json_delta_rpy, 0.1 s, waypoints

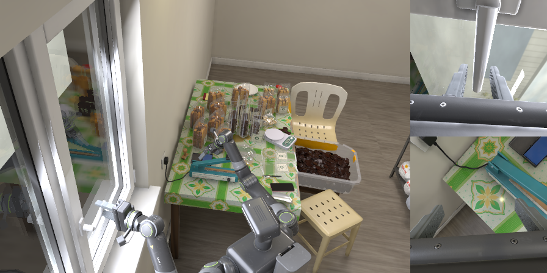R 738 -242 291, 46 16 -87, 7 -99 -15, 110. L 348 582 718, 88 47 -6, 4 4 100, 34. Camera -558 896 1751, 60 -51 -61, -62 -79 5

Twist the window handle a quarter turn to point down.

{"right": {"position": {"x": 0.4, "y": 0.4, "z": 0.1}, "rotation": {"roll": -0.4, "pitch": 0.1, "yaw": 0.0}}, "left": {"position": {"x": -0.3, "y": 0.4, "z": -0.4}, "rotation": {"roll": 0.1, "pitch": 0.0, "yaw": 0.0}, "grip": 0.00}}
